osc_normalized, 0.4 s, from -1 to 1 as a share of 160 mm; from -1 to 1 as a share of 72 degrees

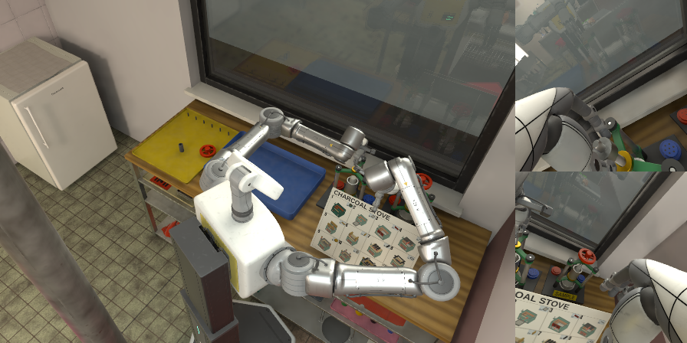R 533 -179 1254, 0 0 -100, 100 0 0, 104, tips 9 -10 133, 25 112 135, 6 113 135, -11 113 131. L 729 116 1092, 0 -2 -100, -89 -45 1, 27, tips 15 -28 135, 25 -71 136, 7 -72 135, -11 -43 71. Base. Camera -354 -675 2407, 39 55 -74, 82 -58 -1

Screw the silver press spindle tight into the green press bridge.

[-0.002, 0.000, 0.001, 0.000, 0.000, 0.000, -1.00, 0.000, 0.000, 0.000, 0.000, 0.000, 0.000, 0.000, 0.000, 0.000, 0.000, 0.000, 0.000, 0.003, 0.001, -0.007, 0.003, -0.005, -0.371, 0.83, 0.002, -0.072, -0.024, -0.005, 0.032, -0.013, -0.003, 0.027, -0.015, 0.000, 0.000, -0.019, 0.000, 0.000, 0.000]
